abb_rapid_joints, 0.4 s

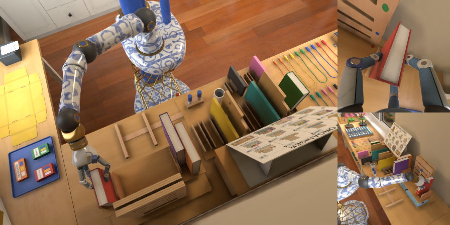R joints 72 76 87 57 114 -47 -110, 686 -434 291, 76 -6 -65, -2 -100 6, 33, tips 0 -35 147, 16 10 143, -16 10 143. Torso joints 520. Base. Camera 929 -170 1129, -42 9 -90, 39 92 -9
MoveAbsJ [72.3,76.3,87.3,56.9,114.2,-46.7,-109.7], vmax, fine, tool0;
g_MoveTo 32.5;
Set_thumb [0.0,-35.0,146.6];
Set_index [16.1,10.3,143.4];
Set_middle [-16.0,9.5,142.8];
Set_torso [519.7];
Set_base [0.0,0.0,0.0];

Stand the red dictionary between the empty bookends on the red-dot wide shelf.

MoveAbsJ [74.1,76.9,87.0,60.0,113.7,-44.5,-108.2], vmax, fine, tool0;
g_MoveTo 17.2;
Set_thumb [0.0,-5.1,133.6];
Set_index [14.0,-6.8,138.0];
Set_middle [-15.0,-5.5,138.7];
Set_base [0.0,-0.2,0.0];
